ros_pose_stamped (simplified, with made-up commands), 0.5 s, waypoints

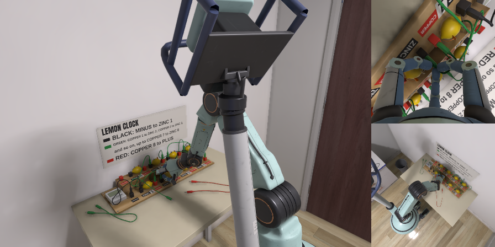R 558 33 57, 74 32 -60, 54 24 80, 10, tips 0 -11 130, 8 13 132, -7 11 133. Base. Camera -300 563 697, 72 -60 -34, -65 -76 -4
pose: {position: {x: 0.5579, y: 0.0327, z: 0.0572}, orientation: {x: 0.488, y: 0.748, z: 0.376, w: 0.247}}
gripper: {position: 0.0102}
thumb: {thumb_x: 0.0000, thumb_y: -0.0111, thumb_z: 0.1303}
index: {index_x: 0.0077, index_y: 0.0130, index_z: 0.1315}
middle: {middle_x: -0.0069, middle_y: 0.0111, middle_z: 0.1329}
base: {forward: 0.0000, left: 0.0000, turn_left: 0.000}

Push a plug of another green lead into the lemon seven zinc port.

pose: {position: {x: 0.5608, y: 0.0343, z: 0.0600}, orientation: {x: 0.492, y: 0.752, z: 0.367, w: 0.239}}
gripper: {position: 0.0267}
thumb: {thumb_x: 0.0000, thumb_y: -0.0216, thumb_z: 0.1325}
index: {index_x: 0.0175, index_y: 0.0142, index_z: 0.1326}
middle: {middle_x: -0.0182, middle_y: 0.0133, middle_z: 0.1324}
